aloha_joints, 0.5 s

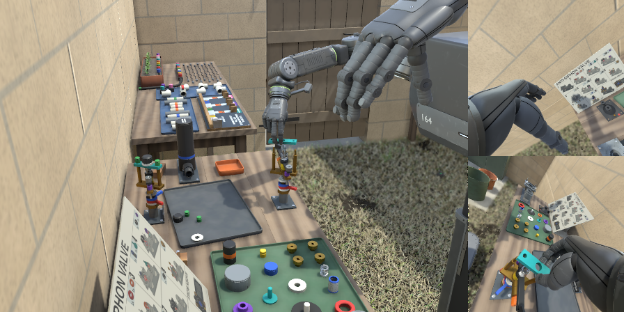R joints 111 103 -119 120 108 -57 -44, 365 -363 1062, -2 1 -100, 59 81 0, 18, tips 12 24 104, 20 54 105, 5 54 105, -9 36 47, -18 35 42. L joints 152 53 -130 84 108 -73 24, 542 339 1389, 0 0 -100, -100 0 0, 81, tips 13 10 103, 18 -89 104, 3 -90 105, -11 -90 102, -24 -88 86. Torso joints 836. Base. Camera 814 705 1522, -25 -88 -40, -96 29 -3
[2.654, 0.916, -2.267, 1.472, 1.878, -1.272, 0.416, 1.00, 0.013, 0.010, 0.103, 0.018, -0.089, 0.104, 0.003, -0.090, 0.105, -0.011, -0.090, 0.102, -0.024, -0.088, 0.086, 1.941, 1.795, -2.073, 2.091, 1.879, -0.992, -0.764, 0.22, 0.012, 0.024, 0.104, 0.020, 0.054, 0.105, 0.005, 0.054, 0.105, -0.009, 0.036, 0.047, -0.018, 0.035, 0.042, 0.836, 0.000, 0.000, 0.000]

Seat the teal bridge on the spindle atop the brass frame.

[2.654, 0.916, -2.266, 1.471, 1.878, -1.272, 0.415, 1.00, 0.013, 0.010, 0.103, 0.018, -0.089, 0.104, 0.003, -0.090, 0.105, -0.011, -0.090, 0.102, -0.024, -0.088, 0.086, 1.931, 1.795, -2.101, 2.092, 1.884, -0.974, -0.779, 0.04, 0.012, 0.036, 0.101, 0.019, 0.047, 0.104, 0.005, 0.048, 0.103, -0.009, 0.035, 0.047, -0.018, 0.035, 0.042, 0.836, 0.000, 0.000, 0.000]
